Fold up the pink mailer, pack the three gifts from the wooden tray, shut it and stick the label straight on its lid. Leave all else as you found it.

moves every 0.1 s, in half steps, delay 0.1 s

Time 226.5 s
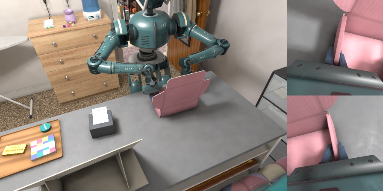C541 R516691444518587453406501467021e432640477 L569694463516587454406499466012e625644527

hold
R495506495499502504479
Re500494498
hold
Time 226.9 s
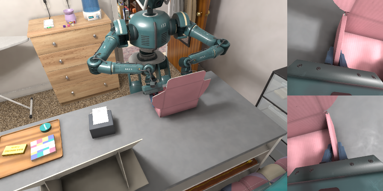C541 R516691444517586453406501467016e432640477 L569694463516587454406499466012e625644527

hold
hold
hold
hold
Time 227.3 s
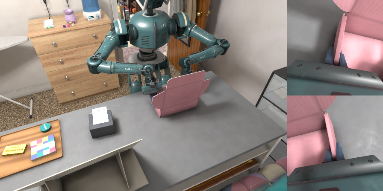C541 R515692443517587453406500467008e432640477 L569694463516587454406499466012e625644527

hold
hold
R501518496500502500505
R500534498
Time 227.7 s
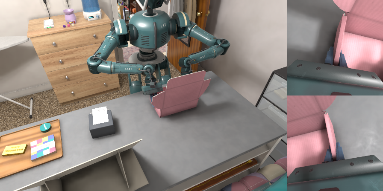C541 R515692443517587453406500467008e432640477 L569694463516587454406499466012e625644527

R500550498
R498562498504502501505
R498558500
hold
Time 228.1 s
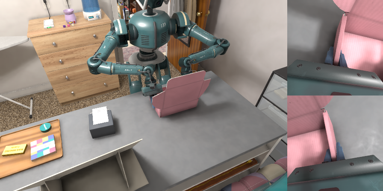C541 R515694443516587453405500467010e432641477 L569694463516587454406499466012e625644527

hold
R501546496498500500510
hold
R499538496
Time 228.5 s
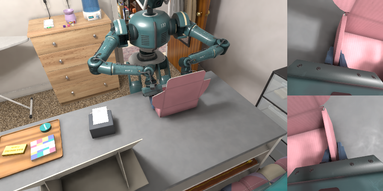C541 R515695444517587455406501467020e432641477 L569694463516587454406499466012e625644527

R499524496
R499512494
R499510494 L503516497
hold
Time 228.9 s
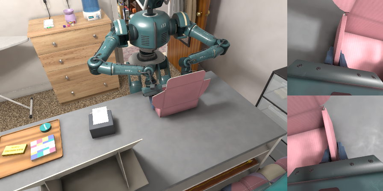C541 R515695444516588455406501467020e432641477 L569694463516587454406499466012e625644527

R499512496496500499495
R499514496
R501514496498500500496
hold
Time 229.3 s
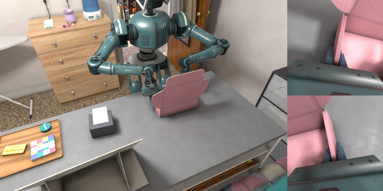C541 R515694443517587454406501467012e432641477 L569694463516587454406499466012e625644527

hold
R499514496
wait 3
R501502494498500502511 L503504497498500498511
R501492494498500502514 L502492498498500498514e499488496
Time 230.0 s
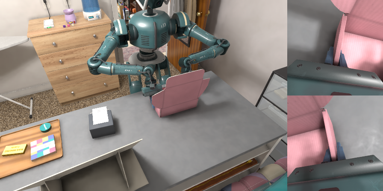C541 R515694443517587454406501467012e432641477 L569694463516587454406500466012e625644527

R500482498e494486499 L502482500
R497474505e490482500 L499474506
R495472511e492484500 L497472512498498500497
R495474513 L497474514
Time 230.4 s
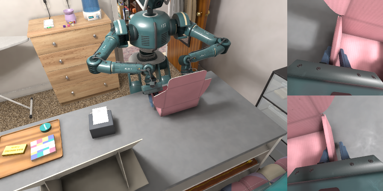C541 R515690444517587453406500467026e431639477 L569690464517587454406500466026e625642527

R497474514 L495474513
R495474513 L495474513
R495476513 L495474513
R495476513 L495476513
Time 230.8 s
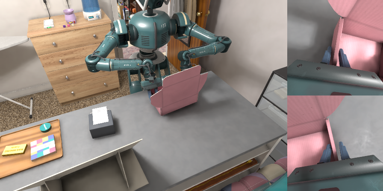C541 R514684447517587453406500467026e430637477 L568685467517587454406500466024e626640527

R495476513 L495476513500500500503
R494474515 L494474515
R494476515 L495474513
R495476513 L497476514500500498497
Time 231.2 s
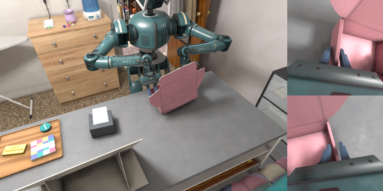C541 R513679450517587453406500467026e429634477 L567679470517587454406500466027e626637527

R495474513 L495476513
R494472519 L498474518
R486460544508504502500e494470501 L512468538503504503500
R480446571516510504500 L530460558509506504500e539474544
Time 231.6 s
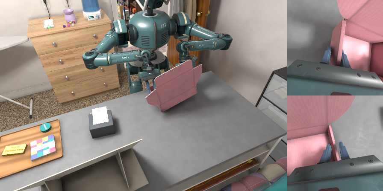C541 R511673454516587454406500467026e428632478 L567674474517587454406501466025e626635526

R476436585517512506500 L537458570511508505500e543468555
R477440583517512506500 L537458570512508503500e540472556
R484464554511508505500 L537458572514508503500
R494488519 L534460567511508505500
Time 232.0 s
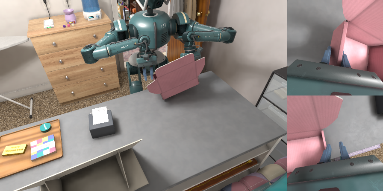C541 R506661470510592463403501475026e428623478 L574665488513591460404501472026e634629537

R500498502 L521474542507506504500
hold
L500500500
hold
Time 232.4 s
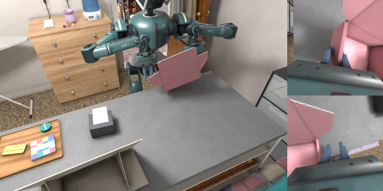C541 R506660471509593463403500475026e428622478 L578660496510593464403500475025e639627546

hold
hold
hold
R502500502 L500498502
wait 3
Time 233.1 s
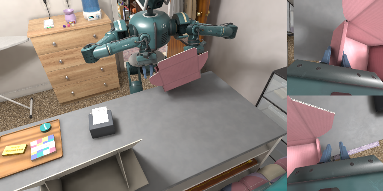C541 R506660472509593463403500475026e429622477 L578660496510593464403500475025e639627546

L495502468494496499500
L490504434486492497500
L490508420484490496500
L491510422484490496500
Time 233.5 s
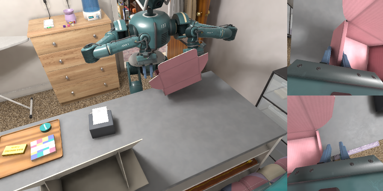C541 R506660471509593463403500475026e429622477 L577661487513590459404501471026e637627541

L494516429484492496500
L493524433486494497500
L495532439490494498500e481512475
L498538448492496498500
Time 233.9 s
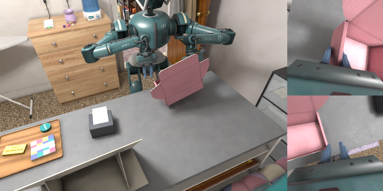C541 R506660471509593463403500475026e429622477 L575665472518586452406501466026e632630533

L500544465494496499500
L500550482496498499500
L502552492
L504554501
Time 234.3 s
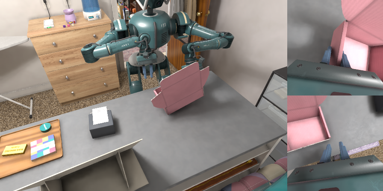C541 R506660472509593464403500475026e429622477 L575675466520584450407501463025e629634530

L505552503500500502500
L503548503502500502500
L502542502503500503500
L502536502506500501500
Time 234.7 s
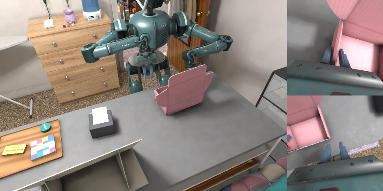C541 R506660472509593463403500475026e429622477 L576685466520585451407500463025e630640532

L502532502506500501500e500504500
L502528502
L502518500502500500500
hold
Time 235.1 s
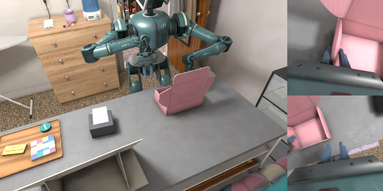C541 R506660471509593463403500475026e429622477 L576691467519586453407500463025e630642533

hold
hold
L500500500500500500490
L500500500500500500490
